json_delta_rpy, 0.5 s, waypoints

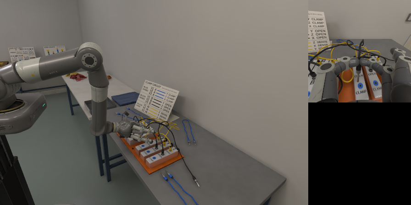R 692 94 1032, 96 16 -23, 17 -98 3, 0, tips 0 -13 158, 30 96 176, 0 8 161, -30 95 176. Base. Camera 530 -811 1619, 21 89 -41, 98 -22 3

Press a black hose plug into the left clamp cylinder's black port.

{"arm": {"position": {"x": 45.0, "y": 7.5, "z": -45.2}, "rotation": {"roll": 3.5, "pitch": -10.2, "yaw": 0.6}, "thumb": {"thumb_x": 0.0, "thumb_y": 16.7, "thumb_z": -11.4}, "index": {"index_x": 0.0, "index_y": -0.2, "index_z": 0.1}, "middle": {"middle_x": 0.0, "middle_y": -25.7, "middle_z": -18.6}, "ring": {"ring_x": 0.0, "ring_y": -0.3, "ring_z": 0.2}}, "base": {"forward": -0.2, "left": 0.0, "turn_left": 0.0}}
